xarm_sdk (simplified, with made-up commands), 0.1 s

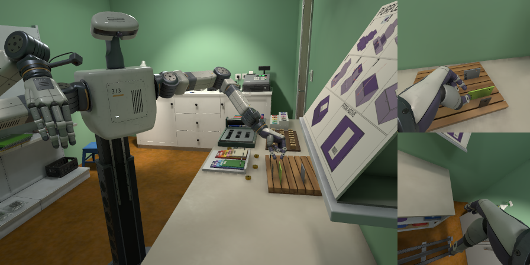R 457 -326 383, 0 0 -100, 100 0 0, 96, tips 15 -12 123, 21 106 124, 4 106 125, -13 107 122, -28 104 102. L 512 484 102, 42 -40 -81, -73 -68 -5, 4, tips 15 -33 124, 16 -61 126, 6 -44 74, -10 -40 66, -21 -39 60. Base. Camera 1125 -457 559, -74 60 -29, 64 76 -5
right.set_servo_cartesian([456.7, -325.8, 382.7, 180.0, 0.0, 90.0])
right.set_gripper_position(850)
right.move_thumb(15.0, -12.0, 123.1)
right.move_index(21.1, 105.6, 124.2)
right.move_middle(4.0, 106.3, 125.3)
right.move_ring(-12.5, 106.7, 121.6)
right.move_little(-28.1, 104.4, 102.2)
left.set_servo_cartesian([511.6, 484.3, 102.4, -176.8, -35.5, -49.0])
left.set_gripper_position(37)
left.move_thumb(14.9, -33.0, 124.2)
left.move_index(15.7, -60.8, 125.6)
left.move_middle(6.4, -43.5, 74.1)
left.move_ring(-9.6, -40.0, 66.5)
left.move_little(-21.3, -38.8, 59.8)
base.move(0.0, 0.0, 0.0)

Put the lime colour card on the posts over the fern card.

right.set_servo_cartesian([456.4, -326.0, 382.8, 180.0, 0.0, 90.0])
left.set_servo_cartesian([516.5, 482.7, 90.4, -176.1, -35.4, -50.2])
left.set_gripper_position(41)
left.move_thumb(14.5, -32.7, 124.0)
left.move_index(15.0, -60.9, 124.8)
left.move_middle(6.3, -43.5, 74.1)
left.move_ring(-9.6, -40.0, 66.6)
left.move_little(-21.1, -38.5, 59.2)
